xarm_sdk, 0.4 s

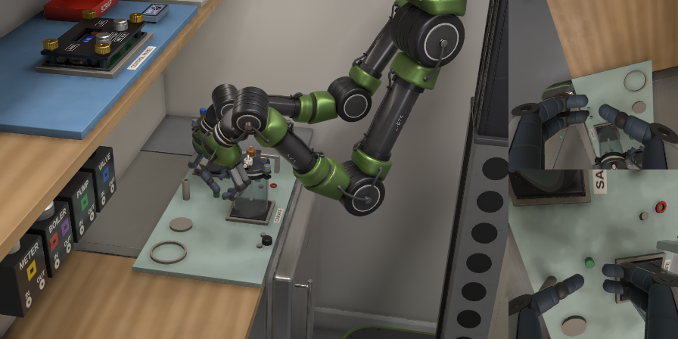R 598 38 74, -16 -1 -99, -99 -1 16, 23, tips 0 -20 129, 12 19 130, -12 19 130. L 487 400 246, 1 0 -100, 95 -33 1, 13, tips 0 16 129, 12 -15 131, -12 -15 130. Base. Camera 124 1795 1117, 18 -85 -49, -98 -21 0
right.set_servo_cartesian([598.1, 37.6, 73.7, 171.0, -0.4, -89.6])
right.set_gripper_position(152)
right.move_thumb(0.0, -20.3, 129.2)
right.move_index(11.5, 19.5, 130.3)
right.move_middle(-11.5, 19.1, 130.4)
left.set_servo_cartesian([486.9, 399.6, 246.4, 179.7, 0.1, 70.9])
left.set_gripper_position(90)
left.move_thumb(0.0, 15.7, 129.3)
left.move_index(11.5, -14.9, 130.5)
left.move_middle(-11.5, -14.6, 130.5)
base.move(0.0, 0.0, 0.0)

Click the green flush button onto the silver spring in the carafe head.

right.set_servo_cartesian([598.7, 39.0, 49.4, 171.3, -0.2, -90.0])
right.set_gripper_position(151)
right.move_thumb(0.0, -19.8, 128.8)
right.move_index(11.5, 19.6, 130.3)
right.move_middle(-11.5, 18.5, 130.3)
left.set_servo_cartesian([486.8, 399.6, 246.4, 179.7, 0.1, 70.9])
left.set_gripper_position(92)
left.move_thumb(0.0, 15.5, 128.9)
left.move_index(11.5, -14.6, 130.4)
left.move_middle(-11.5, -14.2, 130.4)
